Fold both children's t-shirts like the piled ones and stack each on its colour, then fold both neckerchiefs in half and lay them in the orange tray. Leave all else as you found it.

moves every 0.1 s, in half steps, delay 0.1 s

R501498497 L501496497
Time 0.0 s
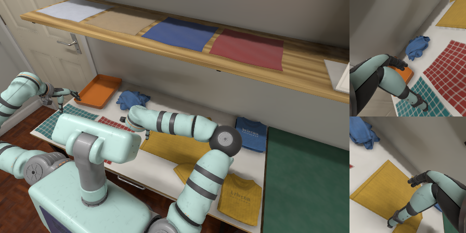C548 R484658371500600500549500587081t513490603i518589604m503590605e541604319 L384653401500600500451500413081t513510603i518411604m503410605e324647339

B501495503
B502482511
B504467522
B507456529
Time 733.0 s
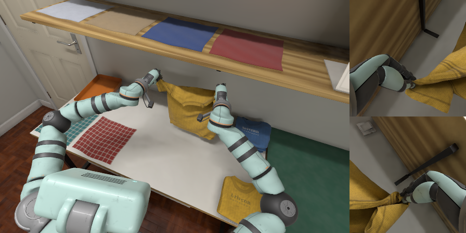C548 R555619395532558575499421561000t509537605i518540605m502545607e576631284 L490623422531558575456579457000t509468605i518461605m502459607e396634357

R524496556 L524496556e554496505
R524496556 L524494556e560492504
R524496556 L523494557e563494502
R522494552 L522494552
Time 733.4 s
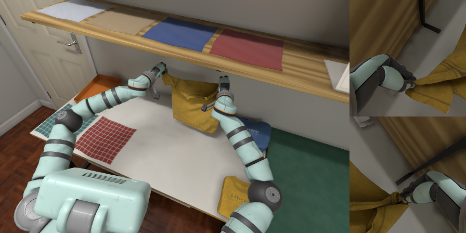C548 R560620409532558575499421561000t509537605i518540605m502545607e569631292 L495623436531558575456579457000t509468605i518461605m502459607e407633358

R512494530 L512494530
hold
L498492494
hold
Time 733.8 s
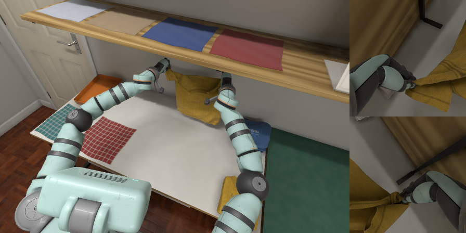C548 R564620416532557575499421561000t509537605i518540605m502545607e563630297 L498623444531558575456579458000t509468605i518461605m502459607e415632358

hold
hold
R499498498
L498498497
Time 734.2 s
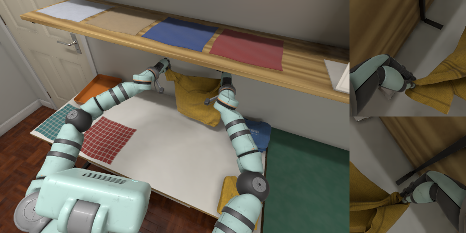C548 R564620416532557576499420561000t509537605i518540605m502545607e563630298 L499623443532557576457580458000t509468605i518461605m502459607e415632358

hold
hold
hold
hold
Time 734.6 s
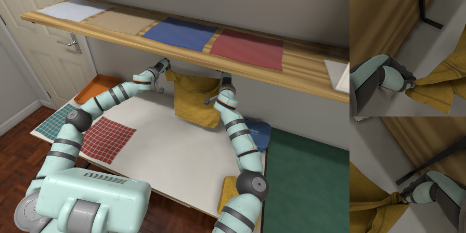C548 R564619416532557576499420561000t509537605i518540605m502545607e563630298 L498623443532557576457580458000t509468605i518461605m502459607e415632358

B501500500
B509500501
B520500502
B526500502
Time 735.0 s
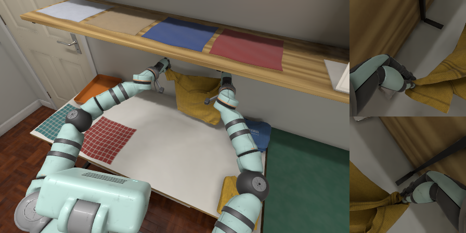C548 R564618418532557576499420560000t509537605i518540605m502545607e564630302 L498622445532557576457580458000t509468605i518461605m502459607e417632362

B523501501
B512501500
hold
hold
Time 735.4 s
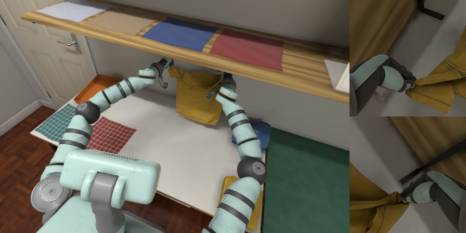C548 R567622429531558575499421561000t509537605i518540605m502545607e567630308 L502626456531558575457579457000t509468605i518461605m502459607e418632368

hold
hold
hold
hold
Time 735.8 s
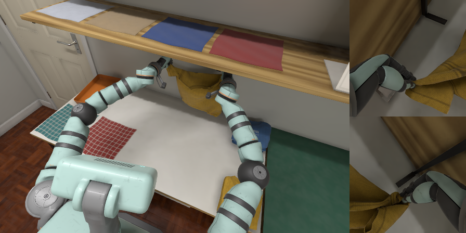C548 R566619426532557576499420560000t509537605i518540605m502545607e566630308 L501623453531557576457580458000t509468605i518461605m502459607e418632367

hold
hold
hold
hold
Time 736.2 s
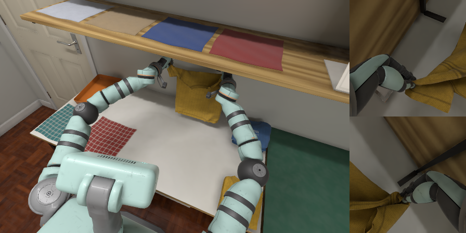C548 R566619426531557576499420560000t509537605i518540605m502545607e566630308 L501623453531557576457580458000t509468605i518461605m502459607e418632367

R499502498 L501502497
R496508486 L497508488
R492514474498500501500 L492512477498500501500
R490516471 L490516471
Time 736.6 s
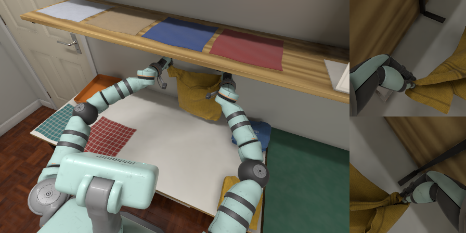C548 R566621425532557576499421561000t509537605i518540605m502545607e568631307 L501625452531557576457580457000t509468605i518461605m502459607e417633367

R492518469498500501500 L490516471498502501500
R489518469497500502500 L489518469497502502500
R485516467496500501500 L487516465497500502500
R484516465496500501500 L484514465497500502500
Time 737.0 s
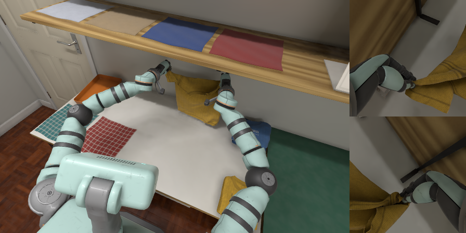C548 R564625419531559575500422562000t509537605i518540605m502545607e573634303 L499629446531559574456578456000t509468605i518461605m502459607e411635368

R484514465495500503500 L484512465496500501500
R486512464 L486514464494500502500
R486514464496500501500e515502483 L486514464495500503500
R486514464494500502500 L485516467497500502500
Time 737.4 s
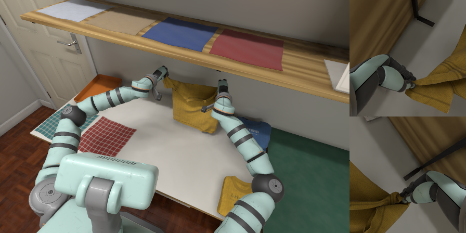C548 R561629411530562573501424565000t509537605i518540605m502545607e579636297 L495633438530562572455576453000t509468605i518461605m502459607e403637367

R486514464495500503500 L484516465497500502500e479500497
R484520465495500503500 L485518462494500502500
R485524462494500502500 L485522462492500503500
R484524460492500503500 L485526462493500504500
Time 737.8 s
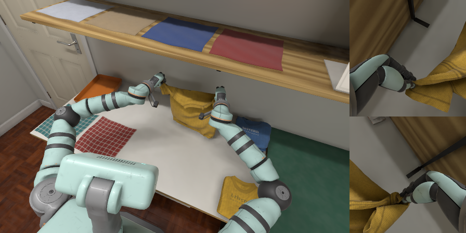C548 R557634403529565570502426568000t509537605i518540605m502545607e583637293 L492638430529565570454574451000t509468605i518461605m502459607e397638366

R484526460492500503500 L484526460492500503500
R484526460492500503500 L484524460492500503500
R485526462492500503500e511502483 L484526460492500503500
R484526465492500503500e507500488 L486528464492500503500
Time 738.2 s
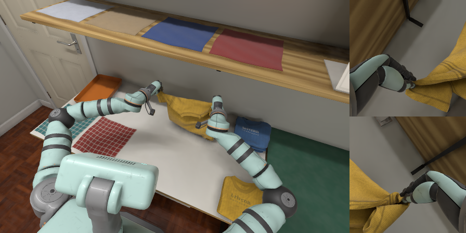C548 R554640395528569567503430571000t509537605i518540605m502546607e585639290 L489644423528569567452570447000t509468605i518461605m502459607e393639365

R487528465492500503500 L488530467493500504500
R488530467491500504500 L488528467492500505500
R489530469492500505500 L488528467491500504500
R488528470493500504500 L488530470492500503500
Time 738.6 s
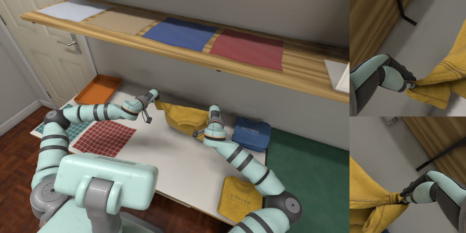C548 R551647388526574562505434575000t509537605i518540605m502546607e587639286 L486651415526573563450566443000t509468605i518461605m502459607e389640364

R486528468492500503500 L488528470492500503500
R486528468492500503500 L486528468492500503500
R486528468492500503500 L488528467492500503500e491500497
R488530467491500504500 L488530467491500504500
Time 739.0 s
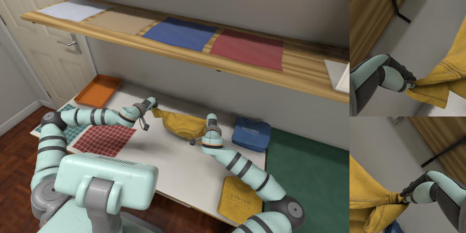C548 R549655381524577559507439579000t508537605i518540605m502546607e589641283 L483658408524577558449561440000t509468605i518461605m502459607e386642363

R488528467491500504500 L488528467492500505500
R486528468492500503500 L488528467493500504500
R486530468492500503500e503502493 L486530468492500503500
R488530467492500503500 L486528468492500503500
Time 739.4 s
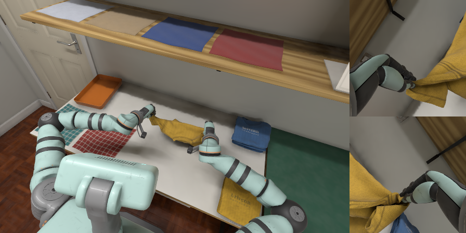C548 R546662374522582553508444582000t508537605i518540605m502546607e590643281 L481666401522581554447556436000t509468605i518461605m502459607e383643362

R488524470492500503500 L488526470492500503500
R492514481 L494516480495500503500
hold
hold
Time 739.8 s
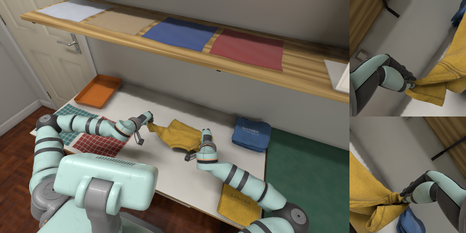C548 R544668368521584549509448585000t508537605i518540605m502546607e591644279 L478672396520584549446552434000t509468605i518461605m502459607e382644362

hold
L499496498
hold
L499494498
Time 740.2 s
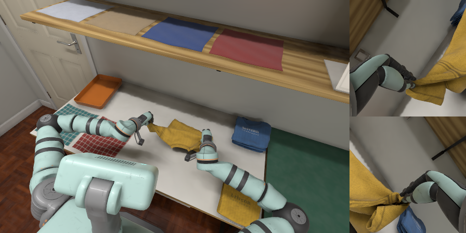C548 R544668369521585549509448585000t508537605i518540605m502545607e591643279 L479672396520585549446551433000t509468605i518461605m502459607e382644362

hold
hold
hold
hold
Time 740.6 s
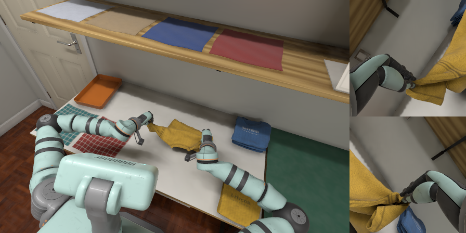C548 R544668369521585549509448585000t508537605i518540605m502545607e591643279 L478672396520585549446551433000t509468605i518461604m502459607e382644362

hold
hold
R496506486497500502500 L496504486497500499500
R491514472495500503500 L492512477494500502500
